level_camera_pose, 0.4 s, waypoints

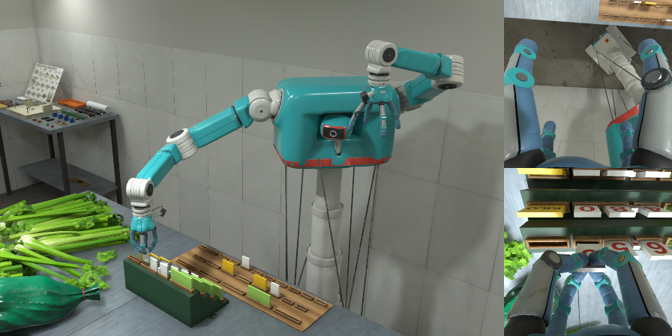R -351 888 1546, 2 100 -8, 9 -8 -99, 4, tips 0 -9 121, 10 0 121, 0 9 122, -9 0 121. L 365 442 1504, 0 100 0, -99 0 -14, 126, tips 0 73 123, 73 0 123, 0 -73 123, -73 0 123. Base. Camera 1063, 0 36 93, 100 -1 0
R412722637502600492509492401004t500500500i500500500m500500500r500500500 L591611626500600500401500486126t500500500i500500500m500500500r500500500 B500500500

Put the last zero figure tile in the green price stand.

R412722636500600493509493401000t500524481i463502463m500462460r536502463
